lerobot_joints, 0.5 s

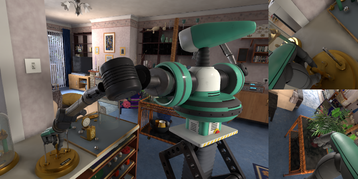R joints 102 78 -40 99 -94 112 -163, 380 -426 1332, 0 -1 -100, 100 -1 0, 96, tips 15 -12 123, 21 106 124, 4 106 125, -13 107 122, -28 104 102. L joints 69 122 -100 106 74 -19 31, 265 646 901, 5 0 -100, -85 -53 -4, 4, tips 16 -33 124, 16 -58 125, 7 -45 63, -10 -43 56, -22 -42 50. Torso joints 296. Base. Camera -447 641 1332, 85 -48 -22, -48 -87 4
{"right_j1.pos": 101.7, "right_j2.pos": 77.5, "right_j3.pos": -39.7, "right_j4.pos": 98.5, "right_j5.pos": -94.1, "right_j6.pos": 112.3, "right_j7.pos": -162.5, "right_grip.pos": 100, "right_thumb_x.pos": 15.0, "right_thumb_y.pos": -12.0, "right_thumb_z.pos": 123.1, "right_index_x.pos": 21.1, "right_index_y.pos": 105.6, "right_index_z.pos": 124.2, "right_middle_x.pos": 4.0, "right_middle_y.pos": 106.3, "right_middle_z.pos": 125.3, "right_ring_x.pos": -12.5, "right_ring_y.pos": 106.7, "right_ring_z.pos": 121.6, "right_little_x.pos": -28.1, "right_little_y.pos": 104.4, "right_little_z.pos": 102.2, "left_j1.pos": 69.1, "left_j2.pos": 122.4, "left_j3.pos": -99.8, "left_j4.pos": 105.8, "left_j5.pos": 73.7, "left_j6.pos": -18.9, "left_j7.pos": 31.5, "left_grip.pos": 4, "left_thumb_x.pos": 15.7, "left_thumb_y.pos": -32.8, "left_thumb_z.pos": 124.1, "left_index_x.pos": 15.8, "left_index_y.pos": -57.9, "left_index_z.pos": 125.4, "left_middle_x.pos": 6.7, "left_middle_y.pos": -44.8, "left_middle_z.pos": 62.9, "left_ring_x.pos": -10.3, "left_ring_y.pos": -43.0, "left_ring_z.pos": 55.5, "left_little_x.pos": -22.1, "left_little_y.pos": -41.7, "left_little_z.pos": 50.5, "t1.pos": 296.3, "forward.pos": 0.0, "left.pos": 0.0, "turn_left.pos": 0.0}

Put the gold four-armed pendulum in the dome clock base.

{"right_j1.pos": 101.7, "right_j2.pos": 77.5, "right_j3.pos": -39.7, "right_j4.pos": 98.5, "right_j5.pos": -94.2, "right_j6.pos": 112.3, "right_j7.pos": -162.5, "right_grip.pos": 100, "right_thumb_x.pos": 14.9, "right_thumb_y.pos": -12.0, "right_thumb_z.pos": 123.1, "right_index_x.pos": 21.1, "right_index_y.pos": 105.6, "right_index_z.pos": 124.3, "right_middle_x.pos": 3.9, "right_middle_y.pos": 106.3, "right_middle_z.pos": 125.3, "right_ring_x.pos": -12.6, "right_ring_y.pos": 106.7, "right_ring_z.pos": 121.6, "right_little_x.pos": -28.2, "right_little_y.pos": 104.3, "right_little_z.pos": 102.2, "left_j1.pos": 69.7, "left_j2.pos": 120.8, "left_j3.pos": -102.2, "left_j4.pos": 104.6, "left_j5.pos": 70.4, "left_j6.pos": -17.4, "left_j7.pos": 34.4, "left_grip.pos": 6, "left_thumb_x.pos": 15.6, "left_thumb_y.pos": -30.7, "left_thumb_z.pos": 124.3, "left_index_x.pos": 15.6, "left_index_y.pos": -60.0, "left_index_z.pos": 125.8, "left_middle_x.pos": 6.7, "left_middle_y.pos": -44.9, "left_middle_z.pos": 62.9, "left_ring_x.pos": -10.4, "left_ring_y.pos": -43.2, "left_ring_z.pos": 55.2, "left_little_x.pos": -21.7, "left_little_y.pos": -41.7, "left_little_z.pos": 50.5, "t1.pos": 296.3, "forward.pos": 0.1, "left.pos": 0.2, "turn_left.pos": 0.0}
